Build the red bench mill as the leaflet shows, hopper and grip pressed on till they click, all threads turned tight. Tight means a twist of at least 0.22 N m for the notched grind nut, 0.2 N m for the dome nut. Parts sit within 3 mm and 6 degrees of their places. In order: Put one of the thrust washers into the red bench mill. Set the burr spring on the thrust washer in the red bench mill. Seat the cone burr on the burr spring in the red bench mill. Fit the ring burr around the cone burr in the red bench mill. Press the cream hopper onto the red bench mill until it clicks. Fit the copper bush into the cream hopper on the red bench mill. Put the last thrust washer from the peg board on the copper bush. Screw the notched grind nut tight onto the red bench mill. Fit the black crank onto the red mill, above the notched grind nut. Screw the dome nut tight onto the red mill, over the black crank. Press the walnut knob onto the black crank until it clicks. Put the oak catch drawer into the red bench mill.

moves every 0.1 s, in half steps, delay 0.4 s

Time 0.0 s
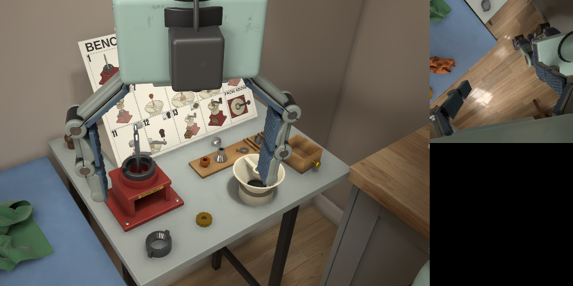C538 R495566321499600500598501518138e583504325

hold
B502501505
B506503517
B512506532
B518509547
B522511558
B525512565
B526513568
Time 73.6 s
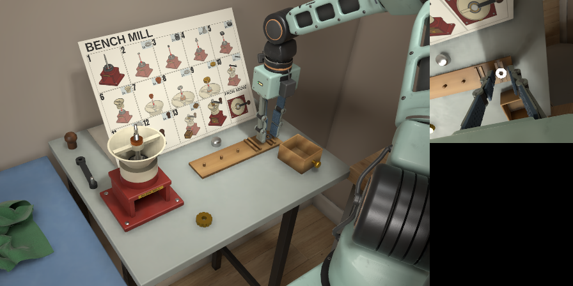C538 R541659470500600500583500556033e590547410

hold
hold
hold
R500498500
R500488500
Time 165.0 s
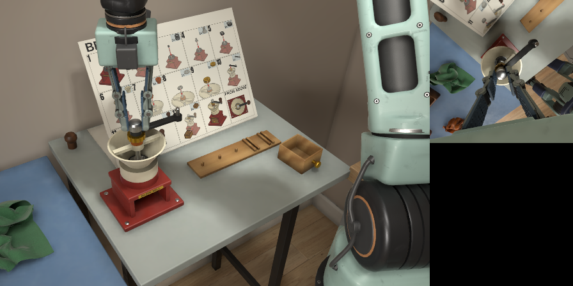C538 R467613414499600500600501500024e546518383

R501504499500554497500e501504507
R501504499500536500500
R501504499500528500500
R501504499499524499500
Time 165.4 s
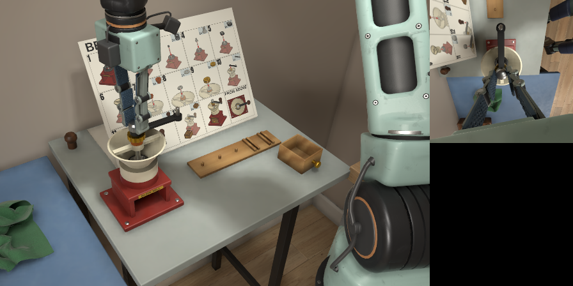C538 R467613414499600500570501428024e545518382

R501504499499518499500
R501504499500510500500
hold
hold
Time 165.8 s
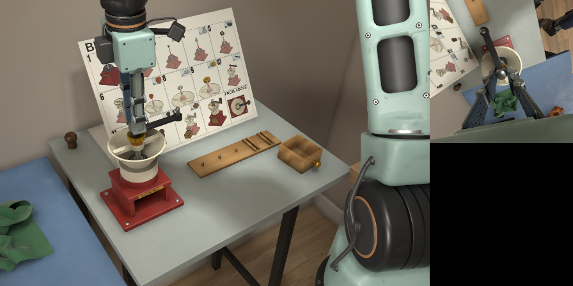C538 R467613414499600500545500411024e545518382

R501504499499502499519
hold
hold
hold
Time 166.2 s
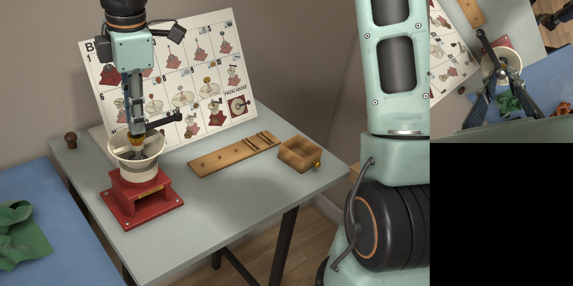C538 R467613414499600500538500407024e545518382

hold
hold
R500492500
R500480500
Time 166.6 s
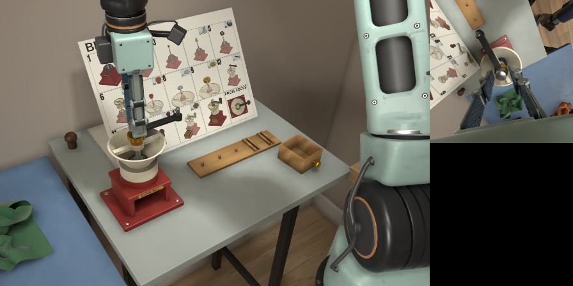C538 R467614414500600500537500407043e545518382

R499466501
R496456504503498500500
R487462513506488500500
R470480524508476500500
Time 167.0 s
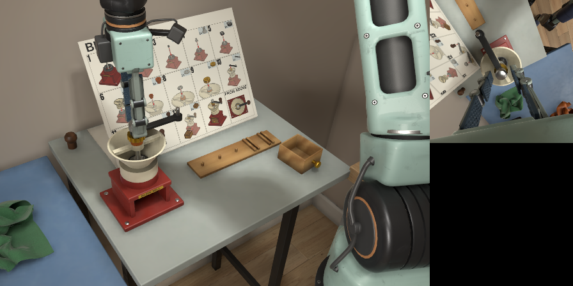C538 R467613414500600500537500407044e545518382

R451502539510464499500
R434512553517452497500
R424516560521444496500e447550549
R420514561521440493500e443560550
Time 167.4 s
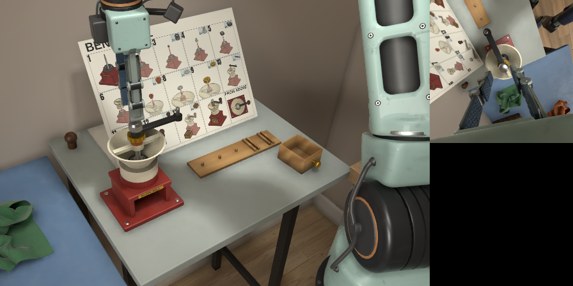C538 R465604415500600503543503410044e545517380

R419516566523438492500
R417518567523438489500e435564530
R419526563523442489500e435568528
R424538560521446488500e438566519
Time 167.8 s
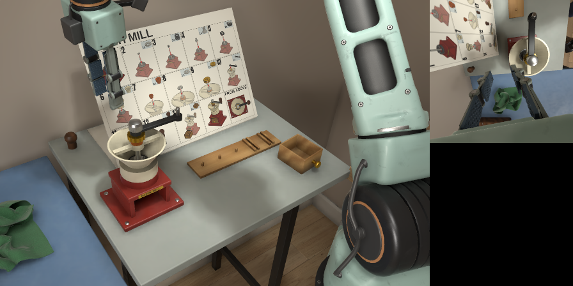C538 R451607427500599515573510432044e536525390

R433552554521450488500e445570518
R443568545519458487500e452568514
R454582536513468490500
R466592525510476493500
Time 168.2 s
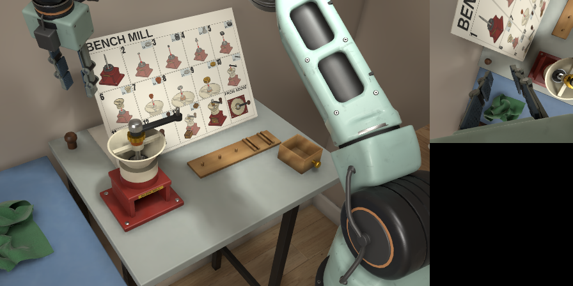C538 R433612441499596530596510473044e521540397

R479596515509484497500
R489590508506492500500
R497574503503496500500
R500548500
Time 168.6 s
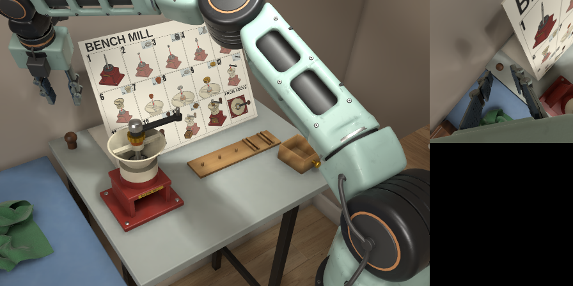C538 R422628450498592539600501502044e509555400

R500524500
hold
hold
hold
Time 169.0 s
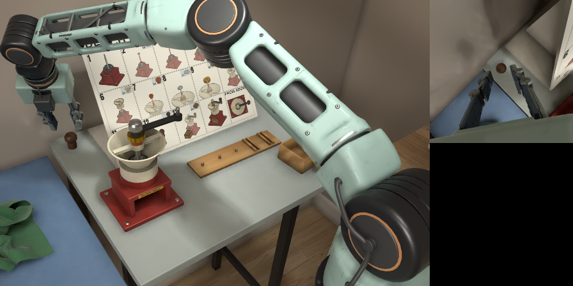C538 R420646452497591542600500508044e506564402

R500508503
R499516504
R497524508
R497528511
R498530513
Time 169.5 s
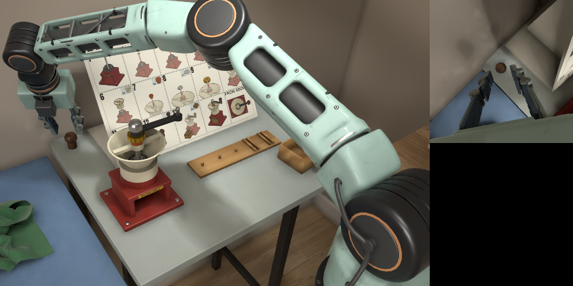C538 R420647452497590542600500508044e506566403

R498528513
R500522511
R500518508
hold
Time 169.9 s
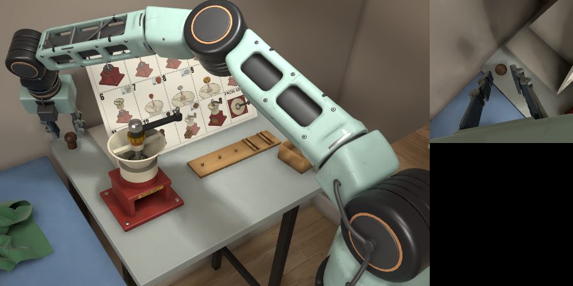C538 R419652454497591542600500508044e504569403

hold
R500500500
hold
R500500500500500500477
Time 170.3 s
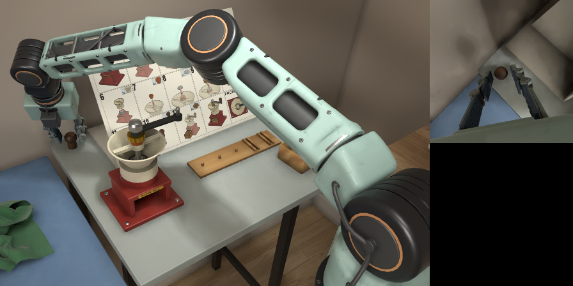C538 R419657456497591542600500508044e503573403

R500500500
hold
hold
hold
hold
